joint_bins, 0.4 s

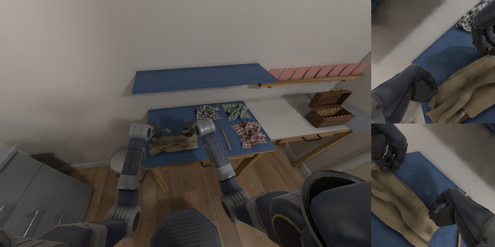R joints -6 18 -8 94 1 -73 7, 535 -96 843, 3 5 -100, 99 15 4, 0, tips 15 43 122, 21 56 125, 4 55 124, -12 51 122, -27 53 109. L joints -13 22 -1 90 -2 -72 7, 552 80 846, 3 -6 -100, -99 14 -4, 0, tips 16 -43 123, 21 -56 125, 4 -54 124, -12 -51 121, -28 -53 109. Torso joints 584. Base. Head -9 49. Camera 111 -12 1443, 65 -10 -75, -15 -99 0

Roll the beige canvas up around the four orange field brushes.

127 113 126 150 122 132 130 0 128 128 128 128 128 128 128 128 128 128 128 128 128 128 128 125 112 126 156 123 126 132 0 128 128 128 128 128 128 128 128 128 128 128 128 128 128 128 128 128 128 128 128 128
